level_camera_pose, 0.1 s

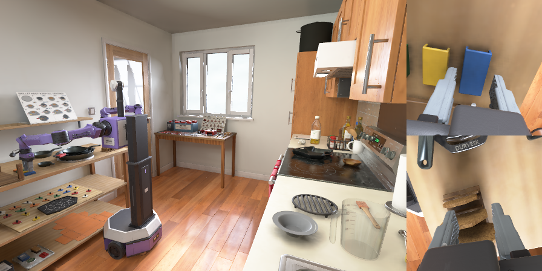R -1014 381 2163, -13 97 -23, -86 0 50, 44. L -1249 535 1497, 1 100 0, 91 -1 -42, 44. Base. Camera 574, 0 19 98, 100 0 0
R246595791487597477414500550044 L188634624501600500591499458044 B500500500

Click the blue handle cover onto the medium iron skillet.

R247595791 L188639624501600500591499457044
